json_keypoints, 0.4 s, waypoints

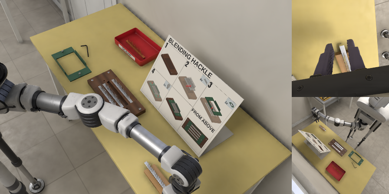R 572 -619 76, -1 1 -100, -100 6 1, 26. Base. Camera 298 -818 1008, 37 51 -78, 81 -58 0
{"arm": {"points": [572.2, -620.4, 196.4, 594.4, -620.6, 76.2, 548.8, -617.8, 76.5]}, "base": [0.0, 0.0, 0.000]}

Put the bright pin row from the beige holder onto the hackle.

{"arm": {"points": [573.6, -599.7, 195.9, 594.4, -599.9, 75.9, 552.7, -597.9, 75.9]}, "base": [0.0, -0.1, 0.000]}
